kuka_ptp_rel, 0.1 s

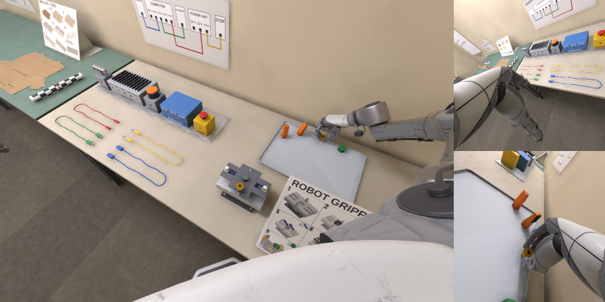R joints 37 75 -93 55 6 35 70, 548 -633 30, 0 0 -100, 86 52 0, 18, tips 16 34 133, 26 67 135, 6 68 135, -11 44 66. L joints 2 80 8 144 62 -82 53, 473 397 373, 0 0 -100, -100 0 0, 104, tips 9 10 133, 25 -112 135, 6 -113 135, -11 -113 131. Torso joints 841. Base. Camera 124 -23 730, 56 -18 -81, -30 -95 0

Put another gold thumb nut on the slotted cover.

R: PTP_REL {A1 0.10, A2 0.19, A3 -0.03, A4 0.19, A5 -0.09, A6 -0.01, A7 0.12}
R: GRIP(2.9)
R: SET_thumb({thumb_x -0.9, thumb_y -1.5, thumb_z 1.7})
R: SET_middle({middle_x 0.6, middle_y 0.9, middle_z 0.9})
R: SET_ring({ring_x 0.0, ring_y 1.0, ring_z -1.2})
